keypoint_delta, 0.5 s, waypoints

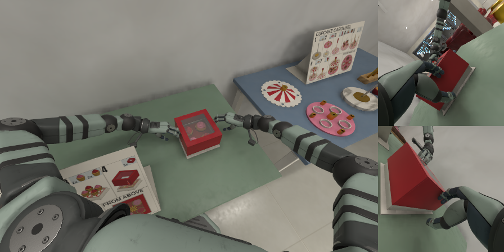R 150 590 414, -49 84 21, -77 -54 34, 50, tips 12 8 104, 20 71 105, 5 71 105, -8 34 55. L -77 586 347, 52 85 0, -85 52 -2, 50, tips 13 -8 105, 20 -71 106, 5 -71 105, -8 -34 56. Base. Head 14 55. Camera 658, 0 82 57, 100 0 0

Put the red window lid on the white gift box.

R493517501509504495499503497t500500500i503508500m500500500r500500500 L499525501502501498508493499t500500500i500500500m500495500r500500500 B500500500 E500499
